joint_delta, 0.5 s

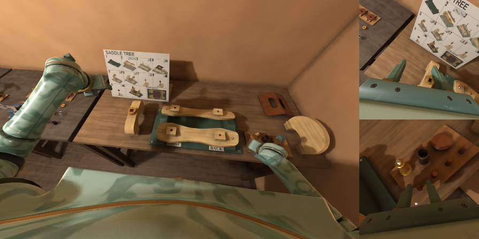R joints -12 38 -16 111 22 -78 -95, 368 -378 33, 50 -28 -82, -50 -87 -1, 36. L joints 17 52 -9 123 67 -112 -95, 465 404 274, 58 23 -78, 37 -93 0, 66. Torso joints 485. Base. Camera 96 8 650, 54 6 -84, 11 -99 0

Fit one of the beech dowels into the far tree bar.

R499500500501500499501464 B500500500
